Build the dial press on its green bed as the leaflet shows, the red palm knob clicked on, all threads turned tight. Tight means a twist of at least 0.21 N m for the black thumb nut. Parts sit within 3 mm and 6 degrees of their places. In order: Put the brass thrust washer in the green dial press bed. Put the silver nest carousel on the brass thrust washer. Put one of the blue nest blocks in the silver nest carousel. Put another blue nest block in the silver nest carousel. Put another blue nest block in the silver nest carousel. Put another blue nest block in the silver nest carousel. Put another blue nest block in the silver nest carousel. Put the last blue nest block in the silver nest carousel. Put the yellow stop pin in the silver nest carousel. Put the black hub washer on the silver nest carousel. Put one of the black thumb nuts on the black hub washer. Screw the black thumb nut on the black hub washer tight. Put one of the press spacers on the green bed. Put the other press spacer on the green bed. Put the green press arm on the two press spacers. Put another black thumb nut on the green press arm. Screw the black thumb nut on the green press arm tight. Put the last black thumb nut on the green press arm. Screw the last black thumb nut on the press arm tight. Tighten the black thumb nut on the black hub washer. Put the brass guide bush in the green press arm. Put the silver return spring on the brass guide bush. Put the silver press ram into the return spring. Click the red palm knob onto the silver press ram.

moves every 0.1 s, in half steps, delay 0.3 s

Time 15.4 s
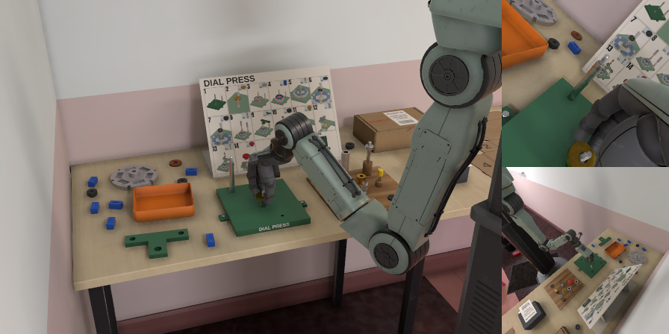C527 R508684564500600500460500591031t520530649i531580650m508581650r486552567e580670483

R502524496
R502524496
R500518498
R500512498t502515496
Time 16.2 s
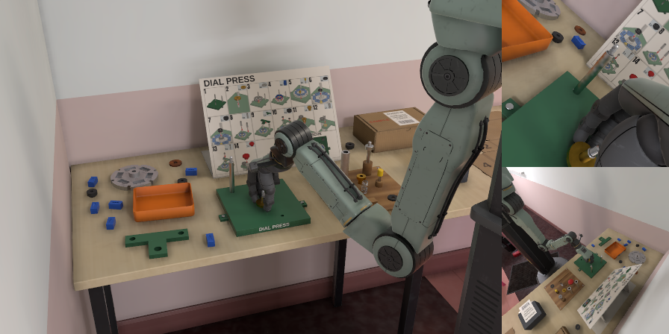C527 R508689564500600500460500592031t520530649i531580650m508581650r486552567e582670481

hold
R500498498
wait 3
Rt501508499i499496499m500496499
Rt500501500i500499500m500499500
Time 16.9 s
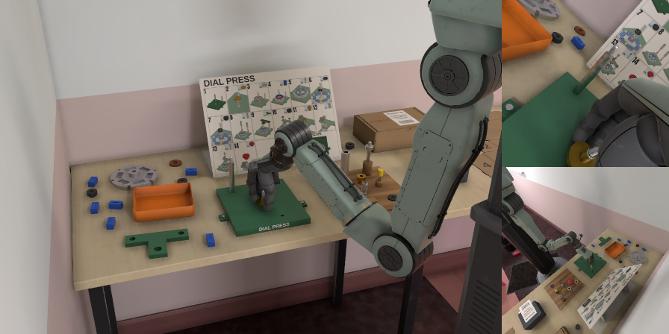C527 R508689564500600500460500592031t520530648i531580650m508580650r486552567e581670481

Rt500499500i500501500m500501500
hold
Rt500500499i500501500m500501500
Rt500499500i500501500m500501500
Rt500496500i500504500m500504500
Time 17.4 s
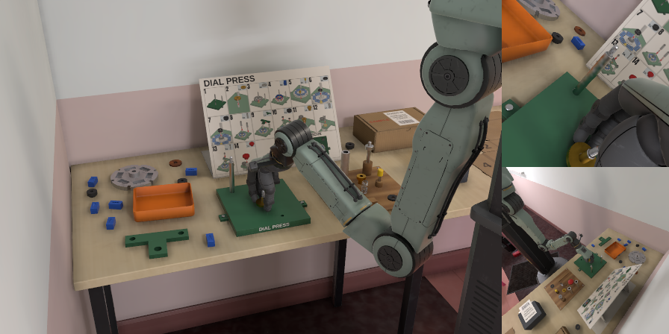C527 R508689564500600500460500591034t520528649i531581650m508582650r486552567e581670481

Rm500505500
Rt500498500i500504500r500498505
Rm500501500r500499506
R500494498t500501500r500499506
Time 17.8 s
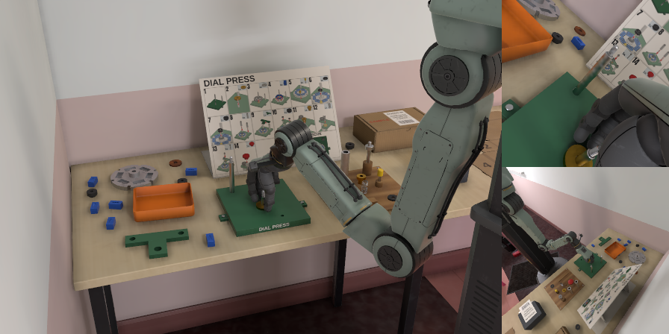C527 R508689564500600500460500591039t520526649i531584650m508584650r486552567e581670481

R498482496r501499506
R485472491r501499505
R462468481500498500500r500498505
R436468476r500499503
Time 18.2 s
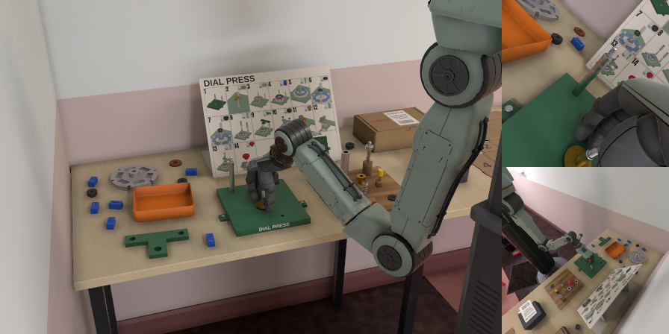C527 R508688564500600500460500592042t520525649i531587650m508587650r486551573e581670481

R414474472500498500500r500499502
R399480479
R394484495500498500500
R397488511500496500500
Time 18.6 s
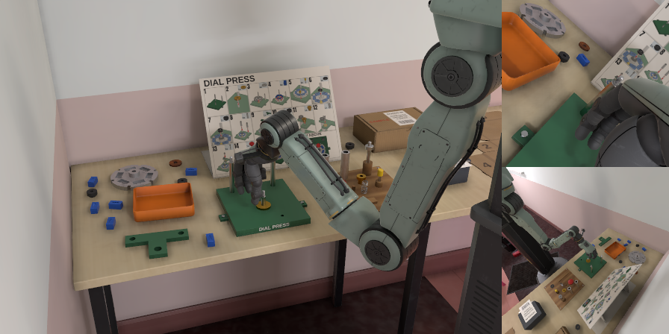C527 R497681561500600500459500591042t520526649i531587650m508587650r486549579e575669485

R403492526
R416498537
R432504538
R451508534
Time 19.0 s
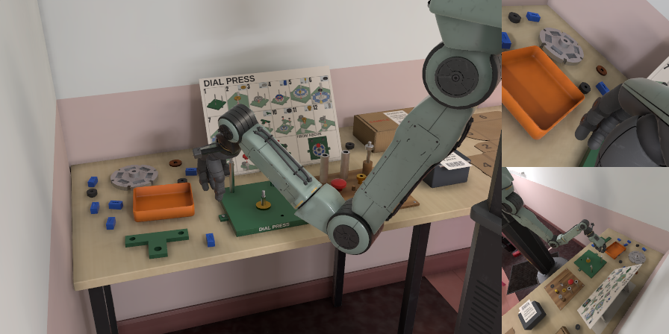C527 R474677561501600500457501590042t520526649i531587650m508587650r487548579e558663492

R468512525502498502500
R483512515
hold
hold
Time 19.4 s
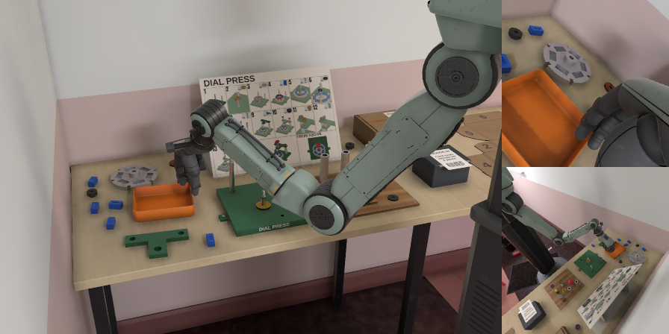C527 R459678569501600499457501590042t520526649i531587650m508587650r487548580e546655498

R504500498500500502500
hold
hold
hold
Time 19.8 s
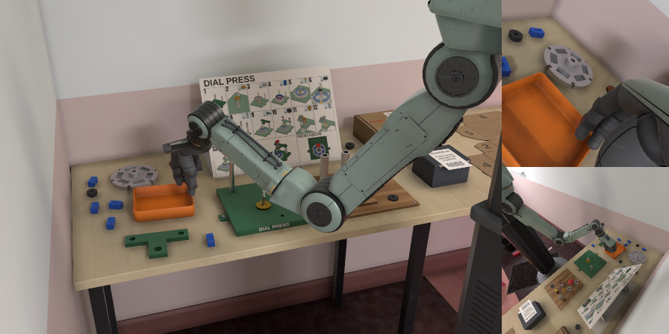C527 R458680571500600500456500590042t520526649i531587650m508587650r487548580e545654500

B501500500
B507500500
B518500500
B531500500
R498506504 B541500500
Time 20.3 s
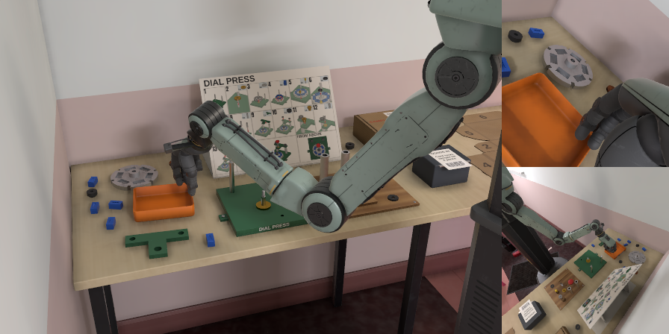C527 R458679571500600500456500590042t520526649i531587650m508587650r487548580e545654500

B548500500
B552500500
B552500500
B548500500
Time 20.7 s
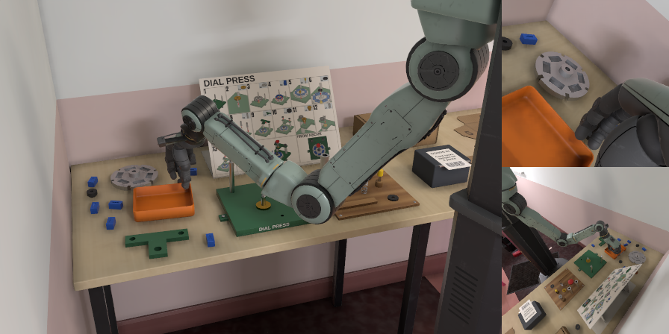C527 R451679582500600500456500590042t520526649i531587650m508587650r487548580e538654510

B541500500
B532500500
B521500500
hold
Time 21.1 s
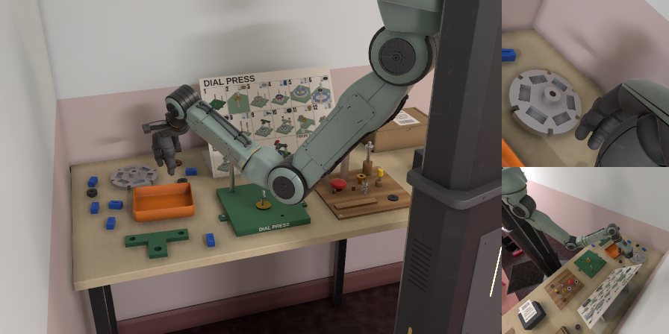C527 R439680601500600499456500590042t520526649i531587650m508587650r487548580e527654530

hold
hold
hold
hold
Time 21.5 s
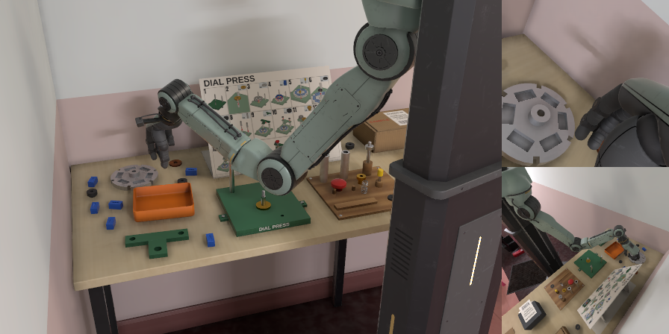C527 R435679609500600500456500590042t520526649i531587650m508587650r487548580e521653539

hold
hold
hold
hold
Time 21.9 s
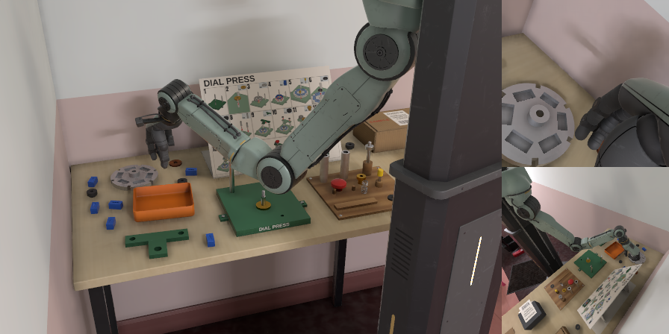C527 R434680610500600499456501590042t520526649i531587650m508587650r487548580e521653539

hold
R490496497
R478494500
R466492501
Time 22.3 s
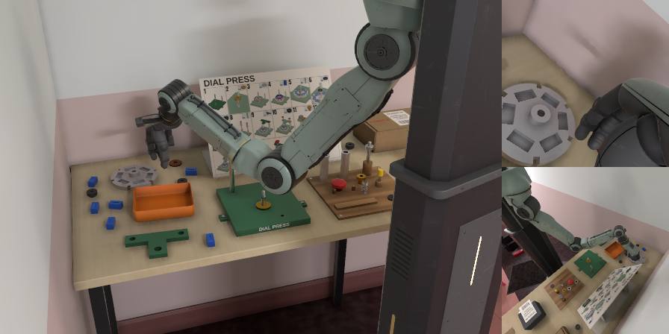C527 R434680610500600500456500590042t520526649i531587650m508587650r487548580e521653539

R454490502
R450490502500498500500
R450490502
R456492502
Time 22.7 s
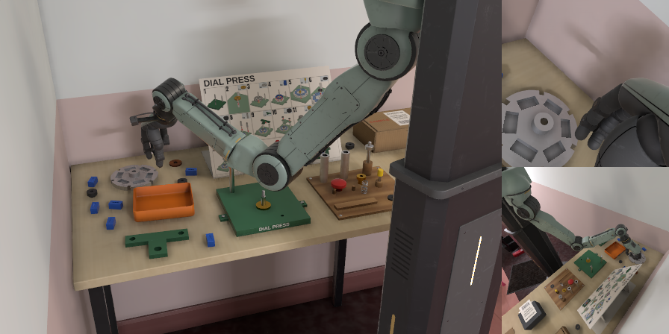C527 R430678610500600499456500590042t520526649i531587650m508587650r487548580e517650540

R464494503
R474500500502498502500
R484502499
R494502497
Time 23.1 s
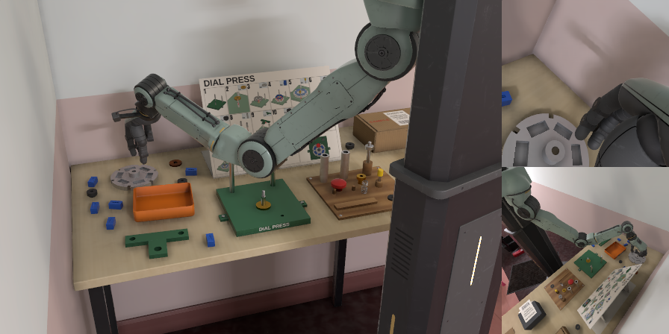C527 R419676611501600499456501590042t520526649i531587650m508587650r487548580e509643543

hold
hold
hold
hold
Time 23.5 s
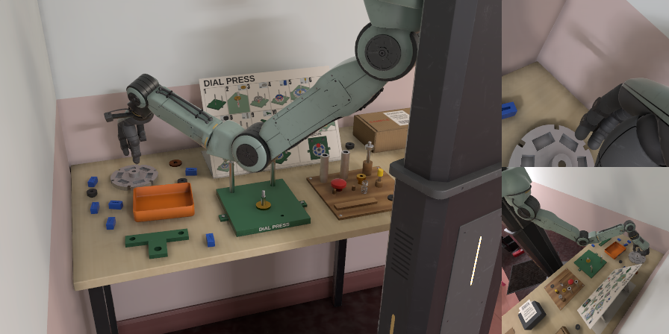C527 R414676612500600500455500589042t520526649i531587650m508587650r487548580e506640544

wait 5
R498518500
R496536502
R496548502
R498552502
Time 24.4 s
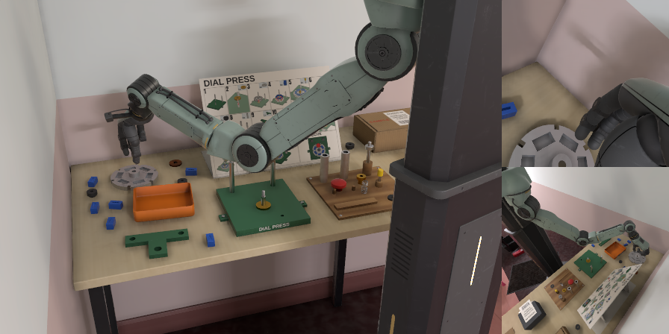C527 R414677612500600500455500589042t520526649i531587650m508587650r487548580e506640544

R500544500
R502530498
R502514496
hold
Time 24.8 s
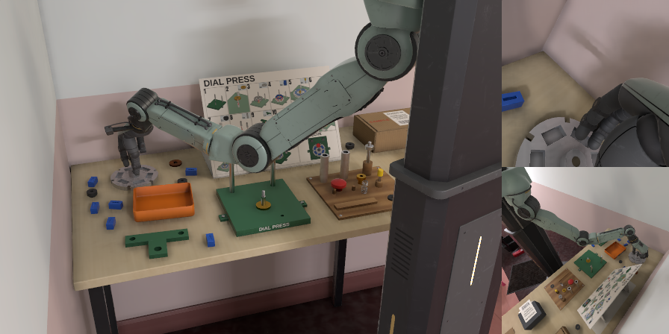C527 R413686612500600500455500589042t520526649i531587650m508587650r487548580e506640544

hold
hold
Rt500502500i500498500m500498500
Rt500505500i500495500m500495500
Rm500495500
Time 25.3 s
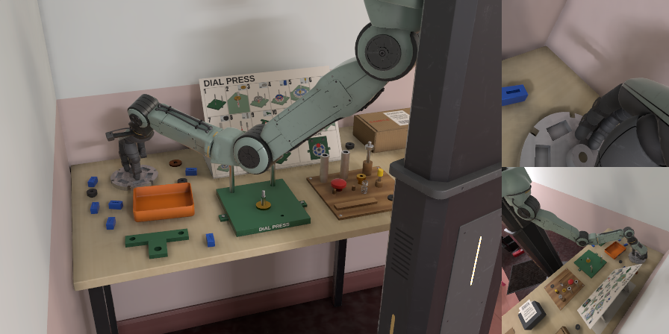C527 R413690612500600500455500589042t520526649i531587650m508587650r487548580e507641543

Rt500504500i500495500m500495500
Rt500504500i500495500m500495500
Ri500495500m500495500
Rt500504500i500495500m500494500
Rt500499500i500495500m500500499
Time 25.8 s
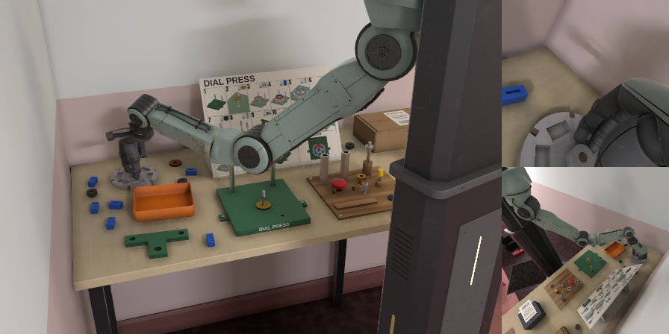C527 R413690612500600500455500589032t520530649i531582650m508581650r487548580e507641543

Rt500507498i499497499m500496498
Rt502521494i498491497m499490496r500500497
Rt502527491i498489496m499487495r500500496
R502498498i498488496
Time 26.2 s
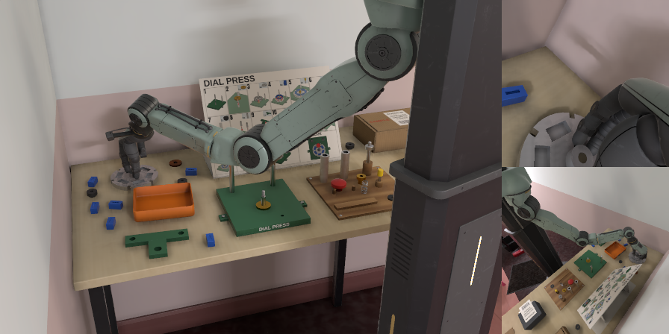C527 R413690613500600500455500589026t520532649i531576650m508578650r487548580e507641543

R502496498t502525492i498488496m500486495r500500497
R502484498r500500497
R502468498t502526491i498487496m500485494r500500497
R508454495500496500500t502530489i498486495m499484493r500501497
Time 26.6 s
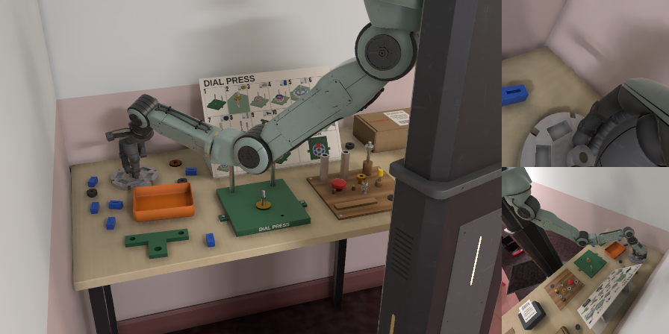C527 R413690612500600500455500589022t520535648i531576650m507577650r487548576e507641543

R519448492500492500500t503534487i497484494m499482492r500501497
R540452483500488500500t503535486i497483494m499481491r500501497
R556458475500484500500i497484494r500501497
R571466468500480500500
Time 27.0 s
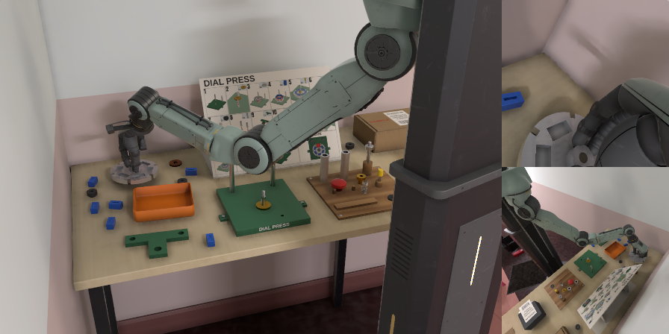C527 R414684612500600500453500588022t520535648i531575649m507577650r487549572e507641543

R579470465500480498500
R584476463500480498500r500502499
R579480465498480498500
R571486468498482498500
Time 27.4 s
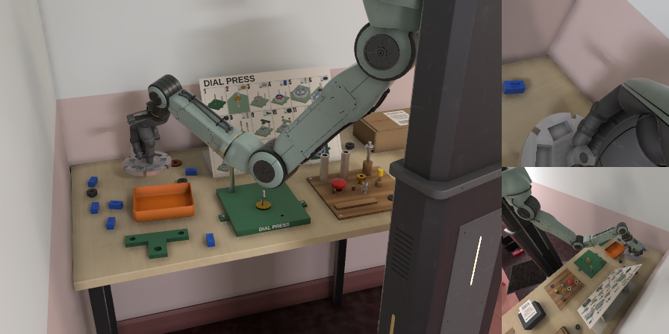C527 R427675606499600500442499581021t520536648i531575649m507577650r487550569e516649541

R559492473498486500500
R544500480498490500500
R531506485500492498500
R517506489500494498500
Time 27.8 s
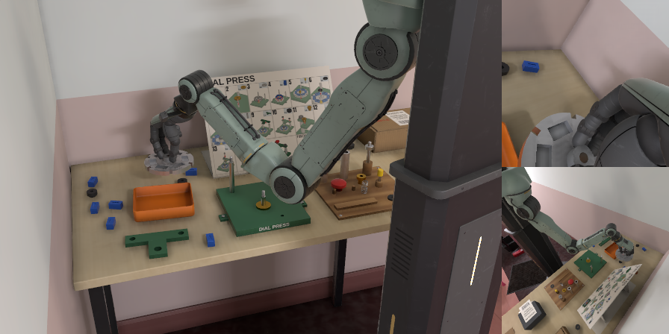C527 R443671599499600500431499573021t520536648i531575649m507577650r487552568e528658536

R507502495
R502498498
hold
hold
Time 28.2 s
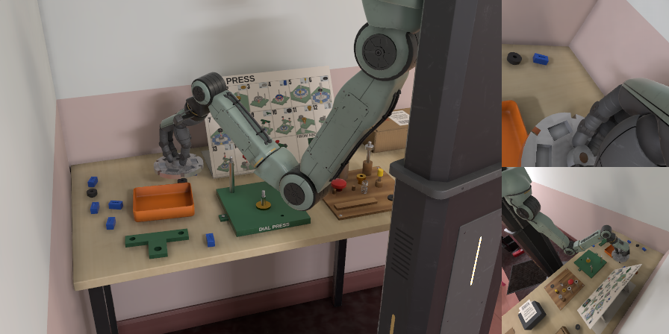C527 R449673597500600500427500569021t520536648i531575649m507577650r487552568e534661534

B494500500
B482500500
B474500500
Rt502534486 B476500499
B487500498
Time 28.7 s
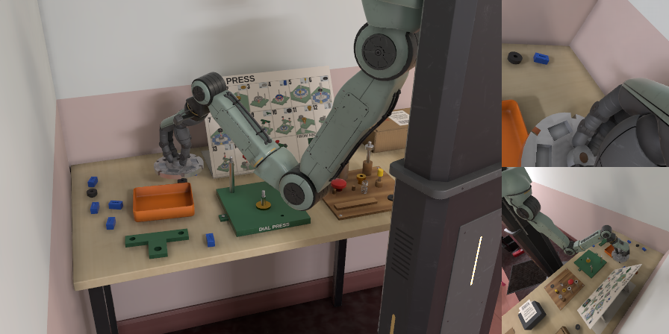C527 R449673596500600500427500569021t520536648i531575649m507577650r487552568e534661533

hold
hold
hold
hold
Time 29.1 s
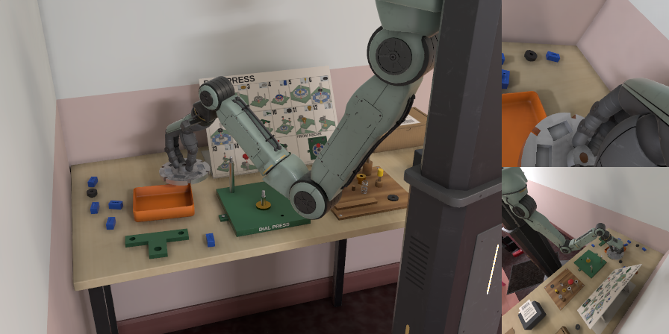C527 R455672586500600501427499569021t520536648i531575649m507577650r487552568e540662524

hold
hold
hold
hold
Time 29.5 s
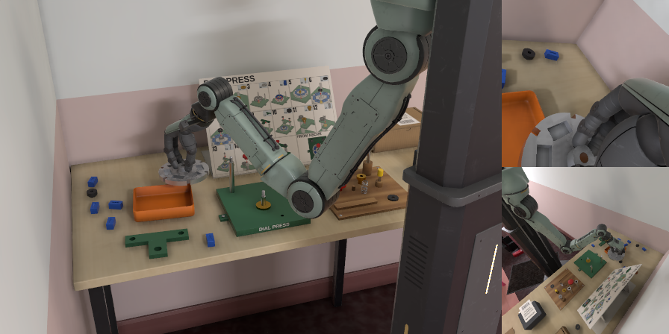C527 R453673588500600500427500569021t520536648i531575649m507577650r487552568e540662525

hold
R500496482500498500500
R501494466500494500500
R507492446500490500500
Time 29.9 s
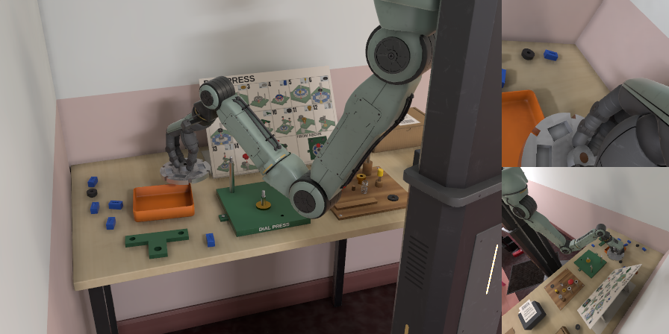C527 R454673588500600500427500569021t520536648i531575649m507577650r487552568e540662525

R516490429500486500500
R535488419500482500500
R555484419500480500500
R573482428500480500500
